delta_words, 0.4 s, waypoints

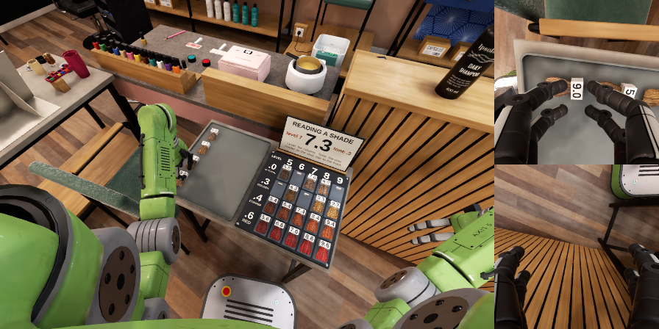R 554 624 157, 0 100 0, -98 0 18, 126, tips 18 -74 147, 18 74 147, -18 74 147, -18 -74 147. L -236 656 411, 1 100 0, 33 0 94, 23, tips 19 19 146, 18 -19 147, -18 -19 147, -18 19 147. Base. Head 10 56. Camera 700, 0 83 55, 100 0 0

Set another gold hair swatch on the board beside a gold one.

R right 0 L left 2 down 20 away 2 tipaway 0 close 1t500500500i500501500m500501500r500500500 B500500500
